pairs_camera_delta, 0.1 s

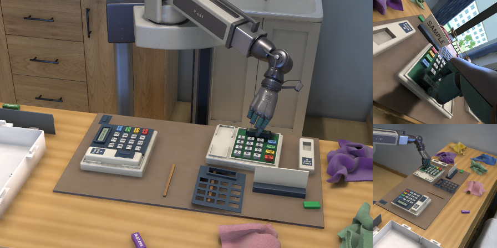R 231 21 1761, -28 79 55, -23 50 -83, 0, tips 15 33 122, 16 63 122, 7 33 71, -8 29 65, -17 31 57. Base. Camera 1025, 3 -84 -54

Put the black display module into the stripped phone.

position x=-1 y=+1 z=+1 rotation rx=+0.1 ry=+0.0 rz=+0.1 thumb thumb_x=+7 thumb_y=+36 thumb_z=-20 index index_x=+7 index_y=-38 index_z=-18 middle middle_x=+0 middle_y=+0 middle_z=-1 ring ring_x=+0 ring_y=+0 ring_z=-1 little little_x=+1 little_y=+0 little_z=+1 | base forward=+0 left=+0 turn_left=+0.0
